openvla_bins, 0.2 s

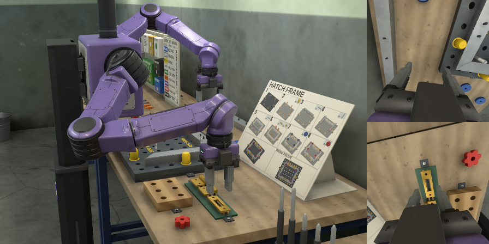R 96 175 1196, 2 96 27, -94 11 -32, 43. L 108 -75 1856, 1 96 27, -94 10 -31, 80. Base. Camera 1384, -1 -96 -27

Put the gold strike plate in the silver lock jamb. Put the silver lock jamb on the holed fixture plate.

128 130 129 128 128 128 116 165 135 142 128 128 128 217 128 128 128
